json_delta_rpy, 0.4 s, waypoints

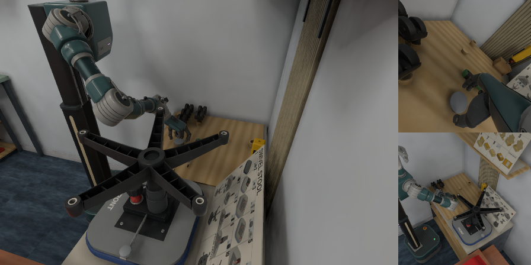R 436 -52 759, 0 0 -100, 100 -10 0, 67, tips 15 6 124, 24 88 125, 7 87 125, -10 40 67, -22 39 59. Base. Camera 592 -955 1429, -5 82 -57, 100 7 2

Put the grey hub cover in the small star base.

{"arm": {"position": {"x": 0.5, "y": -0.9, "z": -14.0}, "rotation": {"roll": 0.0, "pitch": -0.1, "yaw": 0.0}, "thumb": {"thumb_x": 0.1, "thumb_y": -0.3, "thumb_z": -0.1}, "index": {"index_x": 0.0, "index_y": 0.6, "index_z": 0.2}, "ring": {"ring_x": 0.0, "ring_y": 0.0, "ring_z": 0.1}, "little": {"little_x": 0.1, "little_y": -0.3, "little_z": 0.1}}, "base": {"forward": 0.1, "left": 0.1, "turn_left": 0.0}}
